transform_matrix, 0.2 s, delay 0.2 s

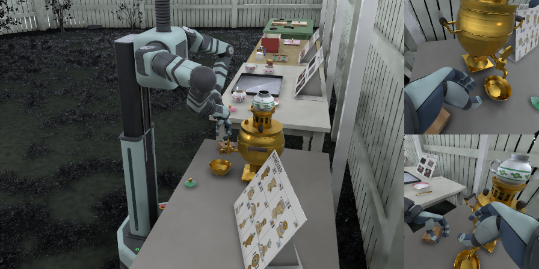R 311 1 964, -16 64 -75, 96 27 3, 24, tips 13 14 104, 13 65 105, 5 37 62, -8 34 56. L 293 100 822, -18 -73 -66, -96 0 26, 23, tips 12 -21 104, 17 -57 106, 3 -57 105, -10 -58 102. Base. Camera 627 -1477 1611, -24 87 -44, 96 26 0
right matrix: -0.219 0.963 -0.156 0.311 0.718 0.267 0.643 0.001 0.661 0.029 -0.750 0.964; gripper: 0.024; thumb: 0.013 0.014 0.104; index: 0.013 0.065 0.105; middle: 0.005 0.037 0.062; ring: -0.008 0.034 0.056
left matrix: 0.194 -0.965 -0.176 0.293 -0.680 -0.003 -0.733 0.100 0.707 0.262 -0.657 0.822; gripper: 0.023; thumb: 0.012 -0.021 0.104; index: 0.017 -0.057 0.106; middle: 0.003 -0.057 0.105; ring: -0.010 -0.058 0.102
base: 0.000 0.000 0.000

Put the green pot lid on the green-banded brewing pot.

right matrix: -0.156 0.982 -0.105 0.281 0.704 0.185 0.685 -0.060 0.693 0.033 -0.721 0.903; middle: 0.006 0.037 0.062; ring: -0.008 0.033 0.055
left matrix: 0.194 -0.965 -0.176 0.293 -0.679 -0.003 -0.734 0.100 0.708 0.263 -0.656 0.822; index: 0.018 -0.058 0.105; middle: 0.003 -0.057 0.106
